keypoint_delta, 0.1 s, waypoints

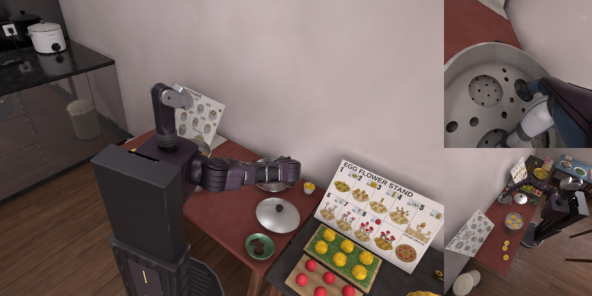R 313 1025 1089, 0 100 0, -7 0 100, 77, tips 13 -6 105, 20 84 105, 5 84 106, -8 34 55, -18 33 50. Base. Camera 1044, 3 61 79, 100 -4 0

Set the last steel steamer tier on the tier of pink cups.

R499500500501500505501499494t500504500i500495500m500496500r500500500l500500500 B500500500
